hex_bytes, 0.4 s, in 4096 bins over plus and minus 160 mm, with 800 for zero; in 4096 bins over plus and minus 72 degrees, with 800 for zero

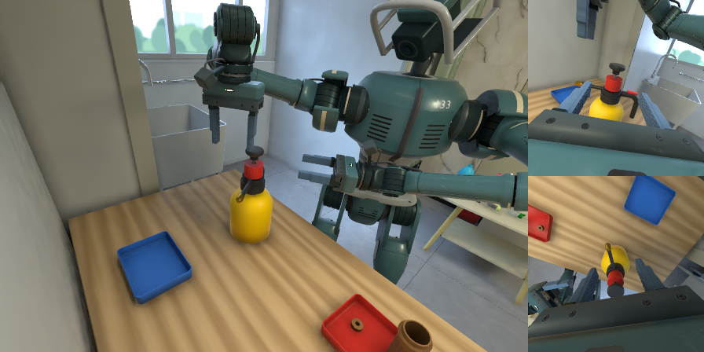R -52 200 496, -1 100 1, -97 -1 24, 66. L 125 280 554, -97 0 24, 24 0 97, 84. Base. Camera 534, 4 50 87, 100 -7 0

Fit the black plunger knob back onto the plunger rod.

9228417F28008008006608008008008008008003BD800800800
